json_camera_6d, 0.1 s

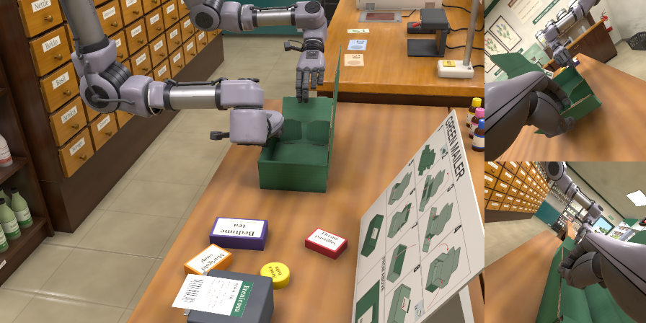R 50 -42 1241, 16 58 80, 20 -81 54, 0, tips 15 50 120, 21 54 126, 5 49 123, -12 43 56, -28 41 51. L 173 -180 1452, -2 99 17, 22 -16 96, 23, tips 15 -30 123, 22 -68 125, 5 -67 124, -11 -40 65, -27 -38 59. Base. Camera 1504, -6 -87 -49
{"right": {"position": [0.050, -0.042, 1.241], "rotation": [-0.965, -0.072, 0.251, 0.202, -0.814, 0.544], "gripper": 0.000, "thumb": [0.015, 0.050, 0.120], "index": [0.021, 0.054, 0.126], "middle": [0.005, 0.049, 0.123], "ring": [-0.012, 0.043, 0.056], "little": [-0.028, 0.041, 0.051]}, "left": {"position": [0.173, -0.180, 1.452], "rotation": [-0.975, -0.057, 0.216, 0.223, -0.163, 0.961], "gripper": 0.023, "thumb": [0.015, -0.030, 0.123], "index": [0.022, -0.068, 0.125], "middle": [0.005, -0.067, 0.124], "ring": [-0.011, -0.040, 0.065], "little": [-0.027, -0.038, 0.059]}, "base": [0.000, 0.000, 0.000]}

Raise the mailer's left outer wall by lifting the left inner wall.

{"right": {"position": [0.050, -0.039, 1.244], "rotation": [-0.965, -0.074, 0.251, 0.204, -0.813, 0.545], "gripper": 0.000, "thumb": [0.019, 0.073, 0.107], "index": [0.019, 0.032, 0.116], "middle": [0.005, 0.037, 0.116], "ring": [-0.012, 0.044, 0.055], "little": [-0.028, 0.040, 0.051]}, "left": {"position": [0.173, -0.175, 1.453], "rotation": [-0.975, -0.057, 0.216, 0.223, -0.177, 0.959], "gripper": 0.019, "thumb": [0.016, -0.030, 0.123], "index": [0.022, -0.066, 0.125], "middle": [0.005, -0.066, 0.124], "ring": [-0.011, -0.040, 0.065], "little": [-0.027, -0.038, 0.059]}, "base": [0.000, 0.000, 0.000]}
